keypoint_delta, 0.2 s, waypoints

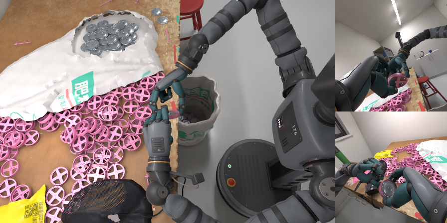R -32 609 319, 5 65 -76, -100 1 -6, 57, tips 15 9 124, 24 81 125, 6 82 125, -10 42 56, -22 42 50. L -37 592 298, 9 51 86, 9 85 -52, 14, tips 17 -26 106, 17 -67 107, 6 -44 74, -10 -40 66, -22 -39 59. Camera 1511, -5 88 47, 100 6 0

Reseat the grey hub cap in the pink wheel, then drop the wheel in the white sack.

R500500500486500499515500501t502533494i498483498m500483496r499500501l500500500 L500504508500505497499497502t500500500i500500500m500500500r500500501l500500501
